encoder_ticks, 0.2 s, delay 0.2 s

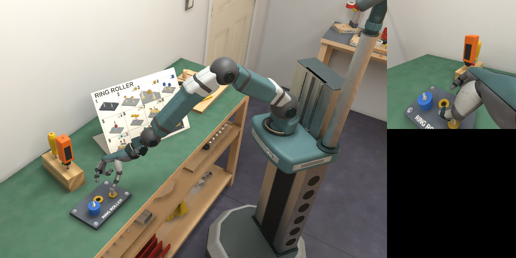R joints 3 50 89 -12 54, 786 -5 101, 45 46 -76, 72 -69 1, 33, tips 15 14 124, 15 80 125, 6 44 74. Torso joints 670. Base. Camera 912 993 1133, -33 -71 -62, -92 38 7
2085,2615,3064,1914,2665,33,15,14,124,15,80,125,6,44,74,670,0,0,2048

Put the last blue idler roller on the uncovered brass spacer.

2163,2434,3294,1869,2664,33,15,14,124,15,79,125,6,43,74,670,0,0,2048
